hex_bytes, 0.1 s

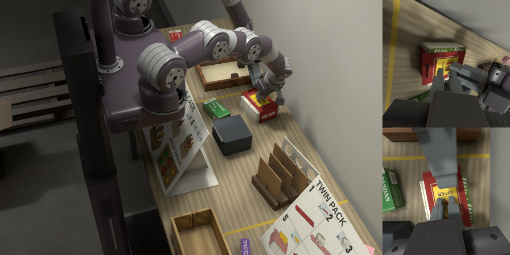R 268 1234 1395, -19 91 37, 89 0 45, 12. L 254 1204 1446, 26 80 -54, 35 -60 -72, 13. Base. Camera 1316, 0 71 70, 100 0 0

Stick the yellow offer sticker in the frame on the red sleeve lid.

8687FF83A7FF7DC800DF67F87F67618C97F5805B7F800800800
